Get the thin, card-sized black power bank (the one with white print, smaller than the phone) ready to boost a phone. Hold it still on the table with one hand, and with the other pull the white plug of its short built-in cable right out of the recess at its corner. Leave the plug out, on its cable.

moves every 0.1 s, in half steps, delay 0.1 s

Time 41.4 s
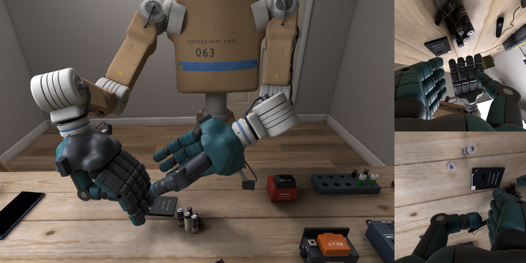C528 R446599352520597485597479489028t500530644i543584685m514584685r486584685l457584685e428565440 L480586357414551491491468406078t500554680i543450683m514450683r486450683l457450683e560573441

Ri500492501m500492501r500492501l500492501
Ri500493501m500493501r500493501l500493501
Ri500493500m500493500r500493500l500493500
Ri500494500m500494500r500494500l500494500
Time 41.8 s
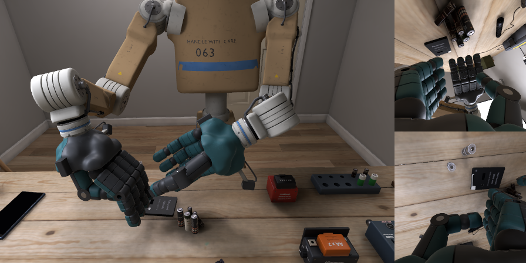C528 R446599352520597485597479489021t500530644i543576687m514576687r486576687l457576687e428565440 L480586357414551491491468406078t500554680i543450683m514450683r486450683l457450683e560573441

Ri500494500m500494500r500494500l500494500
Ri500494500m500494500r500494500l500494500
Ri500494500m500494500r500494500l500494500
Ri500494500m500494500r500494500l500494500 L502498504
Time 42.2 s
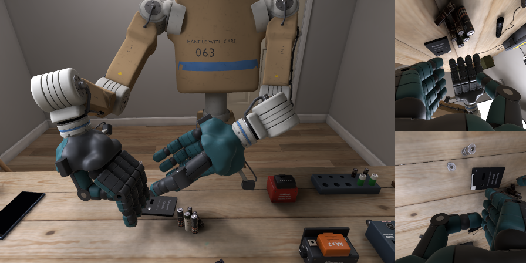C528 R446599352520597485597479489014t500530644i543569687m514569687r486569687l457569687e428565440 L480586357414551491491468406078t500554680i543450683m514450683r486450683l457450683e560573441

Ri500494499m500494499r500494499l500494499 L499512502
Ri500495499m500495499r500495499l500495499 L493528500
Ri500495499m500495499r500495499l500495499 L491540499
Ri500494499m500494499r500494499l500494499 L491540499502498501500
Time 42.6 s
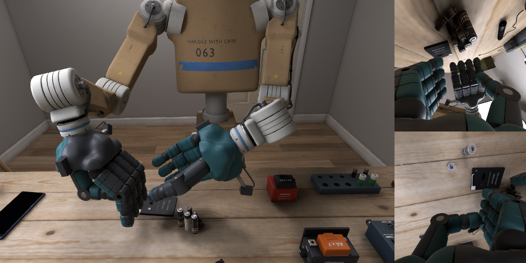C528 R446599352520597485597479489007t500530644i543562686m514562686r486562686l457562686e428565440 L478590357414551492491468406078t500554680i543450683m514450683r486450683l457450683e560573441

Ri500494499m500494499r500494499l500494499 L496530499
Ri500494499m500494499r500494499l500494499 L501516503
Ri500495499m500495499r500495499l500495499 L503510502
Ri500496499m500496499r500496499l500496499 L503510502
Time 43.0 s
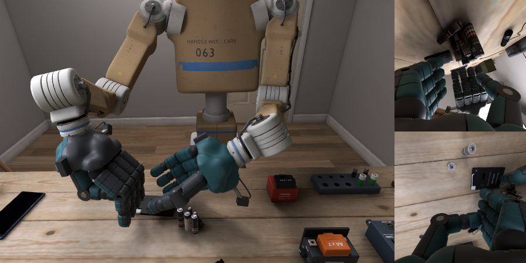C528 R446599352520597485597479489000t500530644i543556685m514556685r486556685l457556685e428565440 L477596356414550491492469405078t500554680i543450683m514450683r486450683l457450683e559574442

L503514502i500499500
L503518502498500499500
L503520502
hold
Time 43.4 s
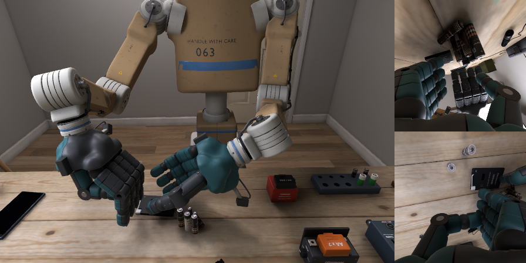C528 R446599352520597485597479489000t500530644i543553684m514553684r486553684l457553684e428565440 L477596357414550492491470405077t500554680i543451683m514451683r486451683l457451683e559573441

L503522502i500497500
Li500497501
Li500496501
L504520501
Li500495501
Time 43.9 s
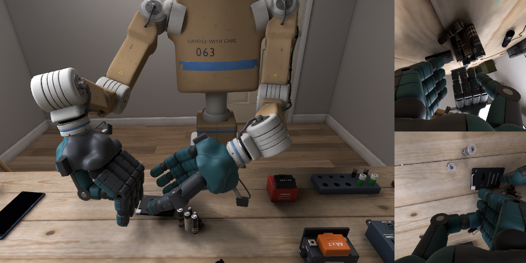C528 R446599352520597485597479489000t500530644i543553684m514553684r486553684l457553684e428565440 L477597357414551492491471405077t500554680i543452683m514452683r486452683l457452683e559573440

hold
Li500495501
Li500494501
R502498501
R497506501 Li500493501
R492516497
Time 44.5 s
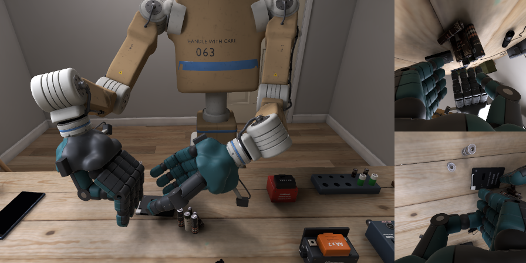C528 R446599352520597485597479489000t500530644i543553684m514553684r486553684l457553684e428565440 L477596356414551493491471405077t500554680i543451683m514451683r486451683l457451683e559572440

R488526496501500498500
R488532496
R491530499 Li500492501
R494520501 L505520503
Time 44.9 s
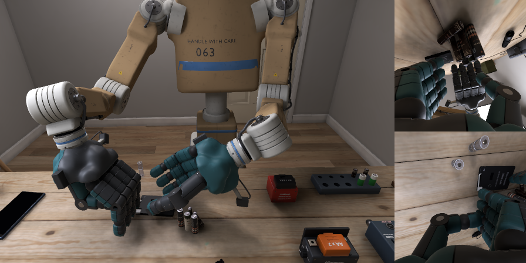C528 R443606351521597486597478489000t500530644i543553684m514553684r486553684l457553684e428565440 L477596356414551493491471405077t500554680i543451683m514451683r486451683l457451683e559572440

R499508502498498499500
hold
Li500491501
Ri500499499m500499499r500499499l500499499 Li500491502
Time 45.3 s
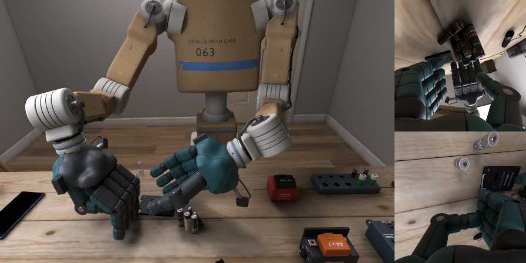C528 R443608351522597486597477490000t500530644i543552683m514552683r486552683l457552683e427566441 L477596356414551492491471405077t500554680i543451683m514451683r486451683l457451683e559572440

hold
Li500490502
R502500501
hold
R502500501i500500501m500500501r500500501l500500501 Li500490502
R502502501i500501501m500501501r500501501l500501501
Ri500501502m500501502r500501502l500501502 Li500489501
R506502502i500501502m500501502r500501502l500501502
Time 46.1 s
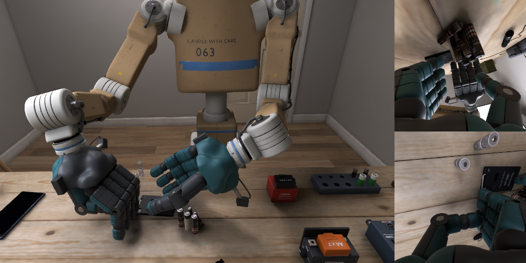C528 R443608351522597486597477490000t500530644i543552683m514552683r486552683l457552683e427566441 L477596356414551492491470405078t500554680i543451683m514451683r486451683l457451683e559572440

R509500501
R513502502i500501500m500501500r500501500l500501500
R514502500i500501499m500501499r500501499l500501499 Li500488501
R514502500i500501498m500501498r500501498l500501498
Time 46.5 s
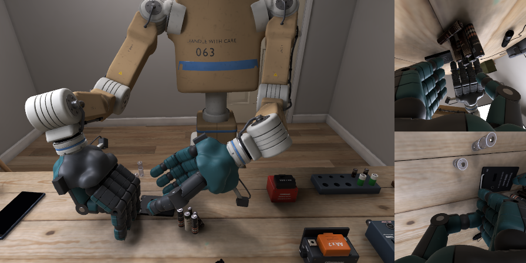C528 R444608351522597486597476490000t500530644i543552685m514552685r486552685l457552685e428566440 L477596356414551492491470405078t500554680i543451683m514451683r486451683l457451683e559572440

R513500499i500502497m500502497r500502497l500502497
R510500500
hold
R506498502499502502500i500502500m500502500r500502500l500502500 Li500487501
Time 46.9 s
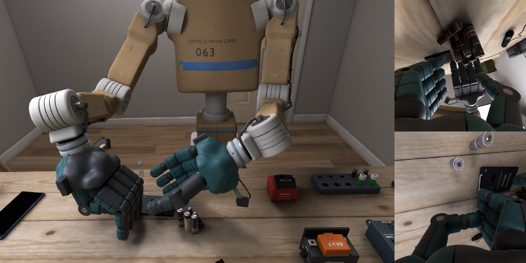C528 R445608351522597486597477490000t500530644i543552682m514552682r486552682l457552682e429566440 L477596356414551492491470405078t500554680i543450683m514450683r486450683l457450683e559572440

Ri500502502m500502502r500502502l500502502
Ri500498503m500498503r500498503l500498503
R507502500i500495503m500495503r500495503l500495503
R507510500i500495503m500495503r500495503l500495503
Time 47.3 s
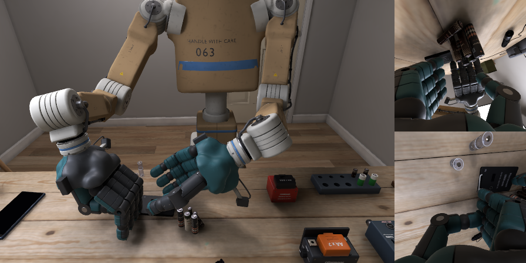C528 R445608351521597486597477490000t500530644i543551683m514551683r486551683l457551683e429566440 L477596356414551492491470405078t500554680i543450683m514450683r486450683l457450683e559572440

R506516502i500498502m500498502r500498502l500498502 Li500486501
R502518501i500502501m500502501r500502501l500502501
R502520501i500506499m500506499r500506499l500506499
Ri500506497m500506497r500506497l500506497
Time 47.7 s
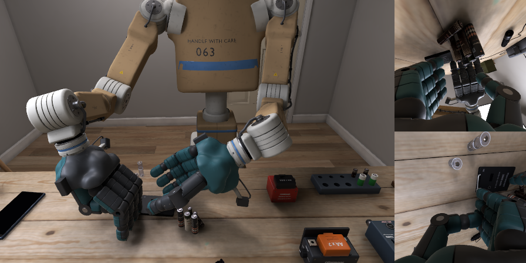C528 R445608351524596487596475490000t500530644i543549685m514549685r486549685l457549685e429565439 L477596356414550492491470405078t500554680i543450683m514450683r486450683l457450683e559572440

Ri500506497m500506497r500506497l500506497
Ri500506497m500506497r500506497l500506497 Li500485501
R509514501
R511514502i500503500m500503500r500503500l500503500
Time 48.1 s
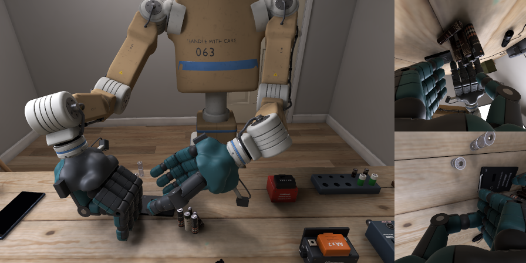C528 R444609351524596488596475490000t500530644i543554682m514554682r486554682l457554682e428565440 L477596356414551492491470405078t500554680i543450683m514450683r486450683l457450683e559572440

R509514501i500500502m500500502r500500502l500500502
R506516502i500494503m500494503r500494503l500494503
R502518504
R499520504i500494503m500494503r500494503l500494503 Li500484501
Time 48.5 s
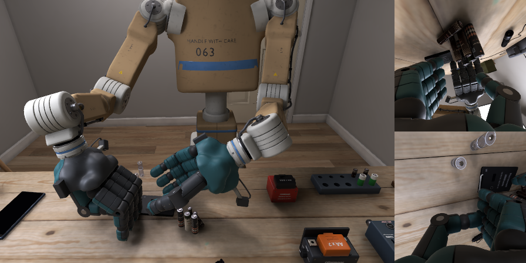C528 R445609351525596487596474491000t500530644i543553683m514553683r486553683l457553683e428565440 L477596356414551492491470405078t500554680i543450683m514450683r486450683l457450683e559572440

R495520504i500495503m500495503r500495503l500495503
R492522504i500496502m500496502r500496502l500496502
R491522503m500497500r500497500l500497500
R488522504i500497498m500497498r500497498l500497498
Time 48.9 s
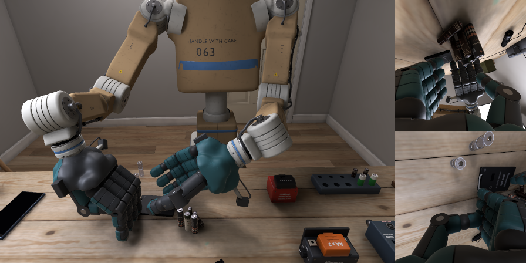C528 R444609351526596488596473490000t500530644i543552686m514552686r486552686l457552686e427565439 L477596356414550492491470405078t500554680i543450683m514450683r486450683l457450683e559572440

R488520504i500501498m500501498r500501498l500501498
R488518504i500503497m500503497r500503497l500503497
R488518504i500501497 Li500483501
R489516505i500497498m500497498r500497498l500497498
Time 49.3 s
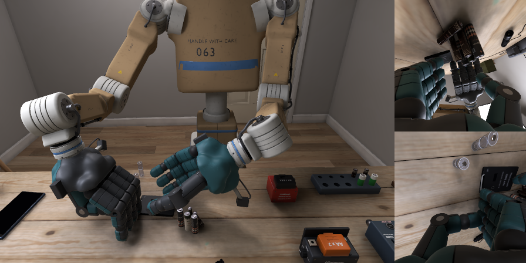C528 R443610351525596488596473489002t500530644i543558683m514558683r486558683l457558683e427565440 L477596356414550492491470405078t500554680i543450683m514450683r486450683l457450683e559572440

R491516503i500490499m500490499r500490499l500490499
R489516505i500487501m500487501r500487501l500487501
R487518505i500489501m500489501r500489501l500489501
R485520504i500492502m500492502r500492502l500492502
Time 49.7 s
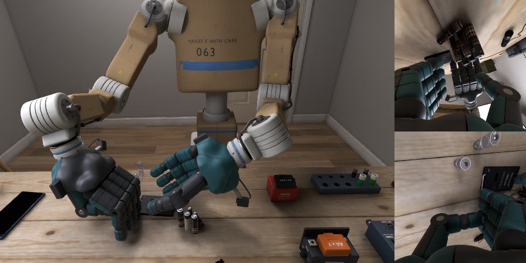C528 R443610351525596487596473489000t500530644i543556682m514556682r486556682l457556682e427565440 L477596356414550492491470405078t500554680i543450684m514450684r486450684l457450684e559572440

R482522505i500493503m500493503r500493503l500493503 Li500483501
R484522506i500494503m500494503r500494503l500494503
R487522505i500492502m500492502r500492502l500492502
R487522505i500489500m500489500r500489500l500489500
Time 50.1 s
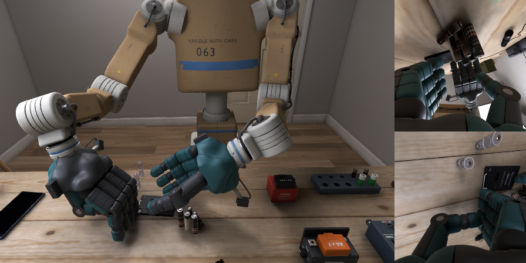C528 R441609351526596487595472489000t500530644i543556685m514556685r486556685l457556685e426564440 L477596356414550492491470405078t500554680i543450684m514450684r486450684l457450684e559572440

R487522505i500487499m500487499r500487499l500487499 Li500482501
R485522507i500489499m500489499r500489499l500489499
Ri500490499m500490499r500490499l500490499
Ri500492498m500492498r500492498l500492498
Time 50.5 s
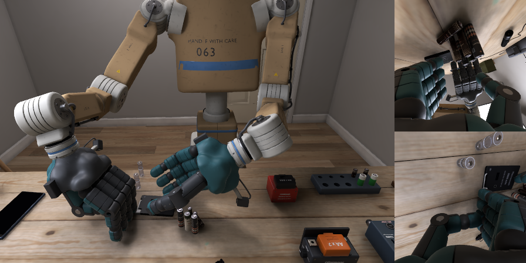C528 R441609351527596487595472489000t500530644i543552684m514552684r486552684l457552684e425564440 L477596356414550492491470405078t500554680i543450684m514450684r486450684l457450684e559572440

Ri500494498m500494498r500494498l500494498
R498514503i500499499m500500499r500500499l500500499
Ri500503500m500503500r500503500l500503500
R495500504495498514500i500506500m500506500r500506500l500506500 Li500482501
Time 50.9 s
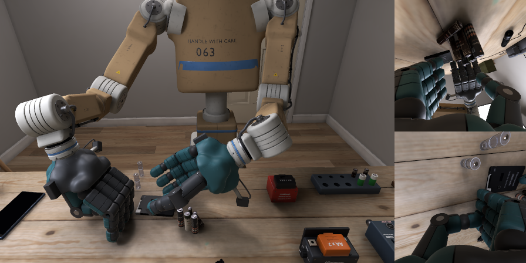C528 R440610351525596487596474489000t500530644i543550683m514550683r486550683l457550683e425565441 L477596356414550492491470405078t500554680i543450684m514450684r486450684l457450684e559572440

R498486503493498517500i500507501m500507501r500507501l500507501
R511482502493498514500i500505501m500505501r500505501l500505501 L504522505
R523484501i500501501m500502501r500502501l500502501 Li500482501
R522496500i500497500m500497500r500497500l500497500
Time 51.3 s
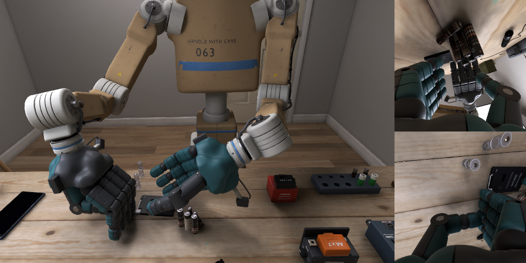C528 R440608351518597484598481490001t500530644i543556684m514556684r486556684l457556684e426567442 L477596356414551492491470405079t500554680i543449684m514449684r486449684l457449684e559572440

R517508500499500502500i500495500m500495500r500495500l500495500
Ri500495500m500495500r500495500l500495500
Ri500496500m500496500r500496500l500496500 L504522505
R506506502i500499500m500499500r500499500l500499500
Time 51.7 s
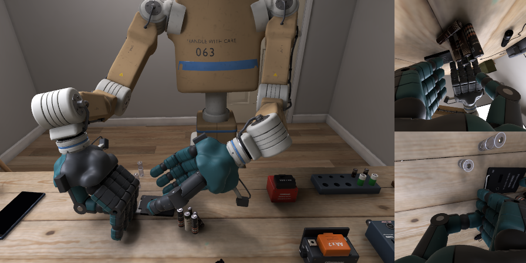C528 R442609351517597484598481491000t500530644i543550683m514550683r486550683l457550683e428567442 L477596356414551492491470405079t500554680i543449684m514449684r486449684l457449684e559572440

Ri500503500m500503500r500503500l500503500
Ri500507500m500507500r500507500l500507500
Ri500511500m500510500r500510500l500510500
R506504502i500513500m500512500r500512500l500512500
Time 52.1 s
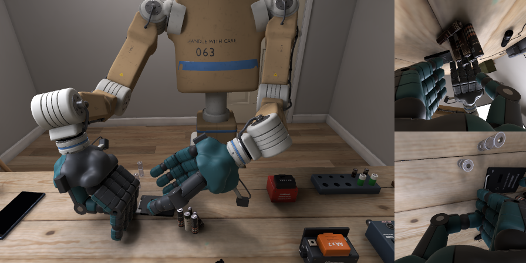C528 R441609351517597484598481491000t500530644i543551683m514551683r486551683l457551683e428567442 L477596356414551492491470405079t500554680i543449684m514449684r486449684l457449684e559572440

R509502501i500513500m500513500r500513500l500513500
hold
R517502500i500507501m500507501r500507501l500507501
R522502500i500502501m500502501r500502501l500502501 L502520504i500482501
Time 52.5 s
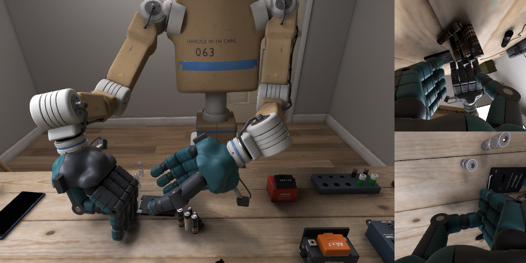C528 R441609351517597484598482491002t500530644i543557683m514557683r486557683l457557683e428567442 L477596356415551493491470405079t500554680i543449684m514449684r486449684l457449684e559572440

R524502500i500497501m500496501r500496501l500496501
R524504500i500493500m500493500r500493500l500493500
R524504500i500493499m500492499r500492499l500492499
R522504500i500496499
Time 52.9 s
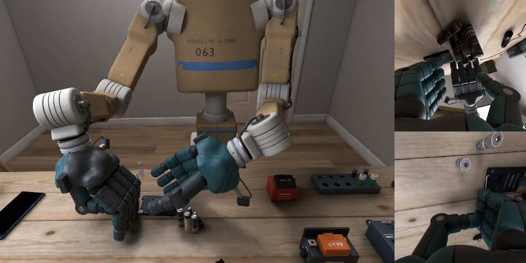C528 R443608351517597484598481492000t500530644i543549684m514549684r486549684l457549684e429567441 L478596356415551493490470405079t500554680i543449684m514449684r486449684l457449684e559572440

R516506501i500502499m500502499r500502499l500502499
Ri500510500m500510500r500510500l500510500
Ri500516500m500516500r500516500l500516500
Ri500516500m500516500r500516500l500516500 Li500483501
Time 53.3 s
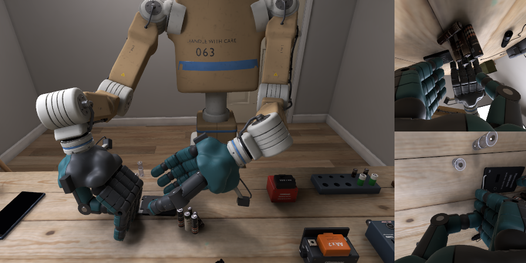C528 R444609351517597484598482492000t500530644i543547682m514547682r486547682l457547682e430567441 L478596356415552493490471405079t500554680i543449684m514449684r486449684l457449684e559572440

Ri500516500m500516500r500516500l500516500
R516508501i500514500m500514500r500514500l500514500
R515512503i500510501m500510501r500510501l500510501
R515514503i500505501m500505501r500505501l500505501 Li500484501
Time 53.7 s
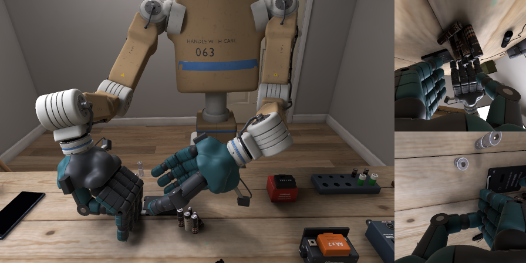C528 R444609351517597484598482492001t500530644i543556683m514556683r486556683l457556683e430568441 L478596356415552493490471405079t500554680i543449684m514449684r486449684l457449684e559572440

R517516504i500500502m500500502r500500502l500500502
R517518504i500496502m500495502r500495502l500495502 L499520504
R515518503i500493502m500493502r500493502l500493502
Ri500494502m500494502r500494502l500494502
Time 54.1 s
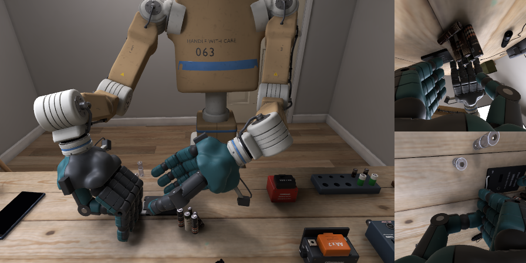C528 R445609351519597485598479492000t500530644i543552684m514552684r486552684l457552684e429567441 L478596356415552493490470405079t500554680i543449684m514449684r486449684l457449684e559572440

R507522505i500497501m500496501r500496501l500496501
Ri500501499m500501499r500501499l500501499 Li500485501
Ri500506498m500506498r500506498l500506498 L499520504
R502522504i500506497m500506497r500506497l500506497
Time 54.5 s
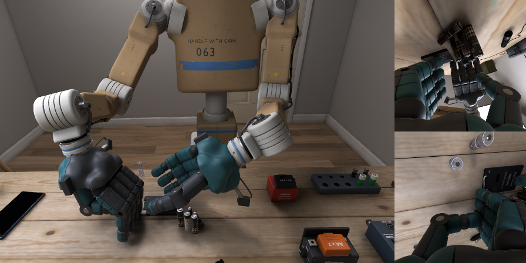C528 R445609351520597485597478491000t500530644i543548684m514548684r486548684l457548684e430567440 L478596356415551492491470405079t500554680i543449684m514449684r486449684l457449684e559572440

Ri500507497m500507497r500507497l500507497
Ri500509498m500509498r500509498l500509498
Ri500510500m500509500r500509500l500509500
Ri500504502m500504502r500504502l500504502
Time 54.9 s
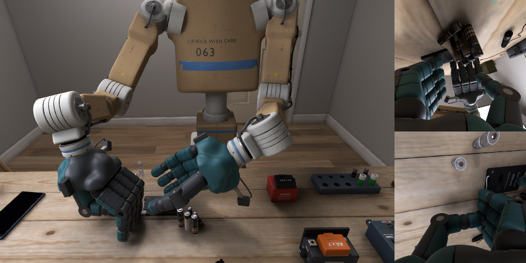C528 R444610351519597485597479491000t500530644i543553681m514553681r486553681l457553681e430567441 L478596356415552493490470405079t500554680i543449684m514449684r486449684l457449684e559572440

R505502503i500497503m500497503r500497503l500497503
R501490503i500494503m500494503r500494503l500494503 L499520504i500486501
R500472500498496506500i500494503m500494503r500494503l500494503
R502454497499488502500i500495503m500495503r500495503l500495503
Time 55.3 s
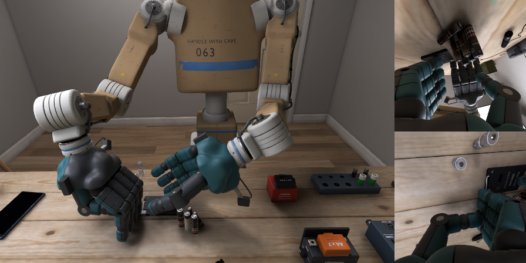C528 R444609351518597485598480491000t500530644i543551684m514551684r486551684l457551684e429567441 L478596356415552493490471405079t500554680i543449684m514449684r486449684l457449684e559572440

R507456493500488500500i500501500m500501500r500501500l500501500 L501520506
R513478492i500503499m500503499r500503499l500503499
R512492496i500504498m500504498r500504498l500504498
hold
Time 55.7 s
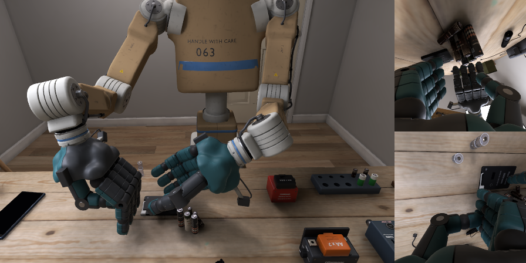C528 R446602349519597486598481498000t500530644i543551684m514551684r486551684l457551684e430563437 L478596356415551493490471405079t500554680i543449684m514449684r486449684l457449684e559572440

Li500487501
L499520504
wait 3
R500498500
hold
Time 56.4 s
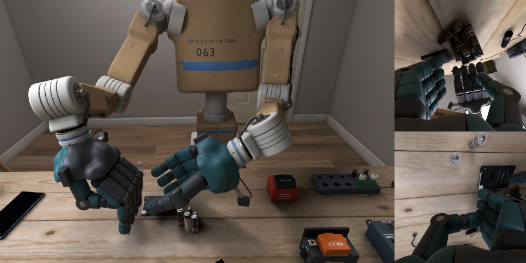C528 R446602349519597486598481498000t500530644i543552684m514552684r486552684l457552684e430563437 L478596356415552493490471405079t500554680i543449684m514449684r486449684l457449684e559572440

hold
hold
R503508502499500497500 Li500488501
R506518502501500496500
R508524503
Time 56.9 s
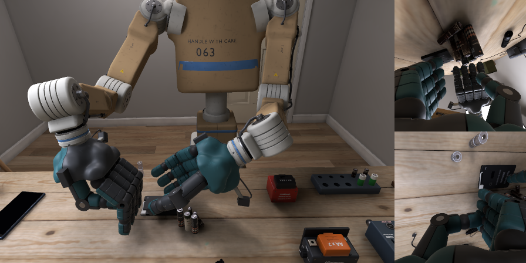C528 R446603349520597486598480498000t500530644i543552684m514552684r486552684l457552684e430563437 L478596356415552493490471405079t500554680i543449684m514449684r486449684l457449684e559572440

R506520502501498496500
R503512502
hold
hold
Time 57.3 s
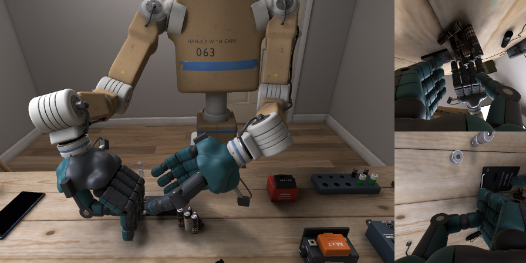C528 R447608349522597487597477498000t500530644i543552684m514552684r486552684l457552684e430564438 L478596356415552493490471405079t500554680i543449684m514449684r486449684l457449684e559572440

hold
R501498503
R501500503 Li500489501
R502502501
R502504501
R503504502
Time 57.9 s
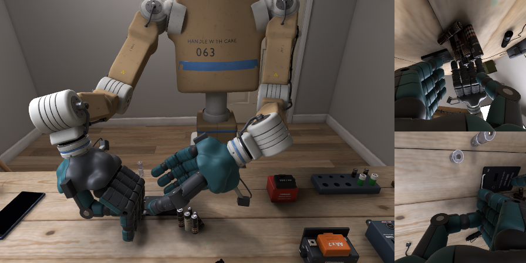C528 R447608349522597487597477498000t500530644i543552684m514552684r486552684l457552684e431564438 L478596356415552493490471405079t500554680i543449683m514449683r486449683l457449683e559572440

R506504502
R509504501
R513502502i500501500m500501500r500501500l500501500
R515502503i500502500m500502500r500502500l500502500
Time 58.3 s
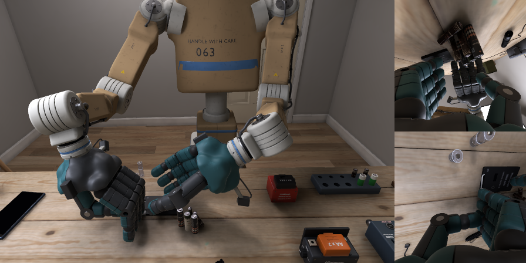C528 R447608349523596488597476499000t500530644i543552683m514552683r486552683l457552683e431564438 L478596356415552493490471405079t500554680i543449683m514449683r486449683l457449683e559572440

R515502503 Li500489502
R513502502
Ri500503501m500502501r500502501l500502501
Rm500503501r500503501l500503501
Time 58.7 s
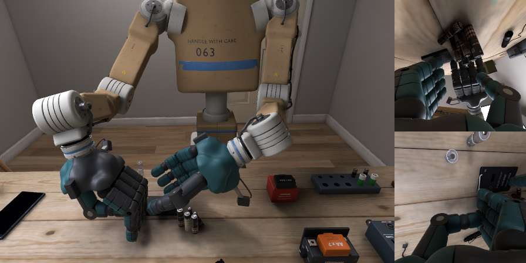C528 R449608349523597488597477499000t500530644i543551683m514551683r486551683l457551683e432564437 L478596356415552493490471405079t500554680i543449684m514449683r486449684l457449684e559572440

R511504502i500504501m500504501r500504501l500504501
Ri500505501m500505501r500505501l500505501
Ri500506500m500506500r500506500l500506500
R511510502i500506500m500506500r500506500l500506500
R512514504i500506499m500506499r500506499l500506499
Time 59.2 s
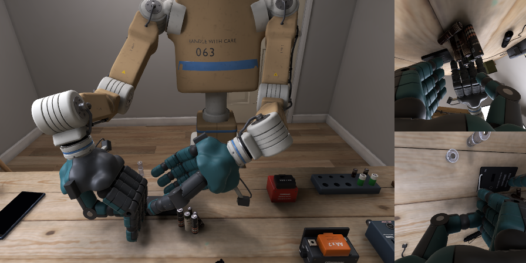C528 R449608349523597488597477499000t500530644i543552684m514552684r486552684l457552684e432564437 L478596356415552493490471405079t500554680i543449684m514449684r486449684l457449684e559572440

R512516504
R513516502m500504499r500504499l500504499
R515516503i500504499
R514518505i500502500m500502500r500502500l500502500
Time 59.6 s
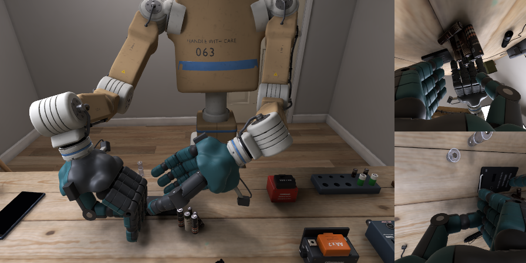C528 R449609348524596489597476499000t500530644i543553683m514553683r486553683l457553683e432564437 L478596356415552493490471405079t500554680i543449684m514449684r486449684l457449684e559572440

Ri500502501m500502501r500502501l500502501
R512520504i500501502m500501502r500501502l500501502
Ri500499502m500499502r500499502l500499502
Ri500499502m500499502r500499502l500499502
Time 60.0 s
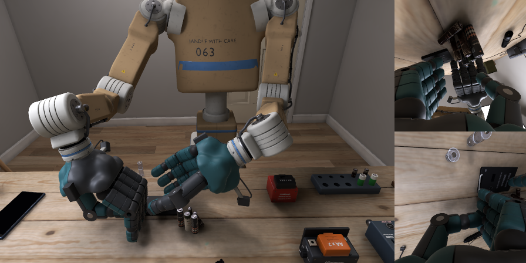C528 R449609348525596489597475499000t500530644i543552683m514552683r486552683l457552683e432563437 L478596356415552493490471405079t500554680i543449684m514449684r486449684l457449684e559572440

Ri500500502m500500502r500500502l500500502
Ri500503501m500503501r500503501l500503501
Ri500506501m500505501r500505501l500505501
Ri500508499m500508499r500508499l500508499
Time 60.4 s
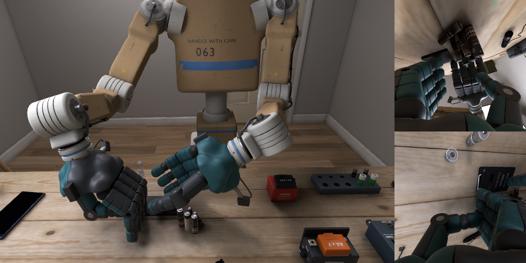C528 R449608348526596489597474499000t500530644i543550685m514550685r486550685l457550685e432563436 L478596356415551493490470405079t500554680i543449684m514449684r486449684l457449684e559572440

R509524504i500509498m500509498r500509498l500509498
Ri500509498m500509498r500509498l500509498
Ri500508498m500508498r500508498l500508498
R512518504i500506499m500506499r500506499l500506499
